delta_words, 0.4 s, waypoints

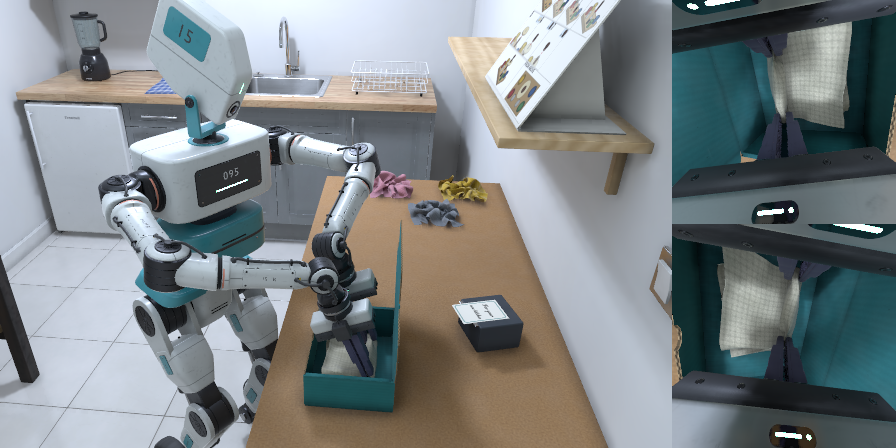R 70 843 911, 37 93 -4, 92 -37 -9, 3. L 82 843 1027, 37 93 -4, -92 37 9, 10. Base. Camera 1673, 0 47 88, 100 0 0

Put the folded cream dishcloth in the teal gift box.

R right 1 down 1 near 1 tipaway 0 open 17 L right 2 down 3 open 15 B500500500
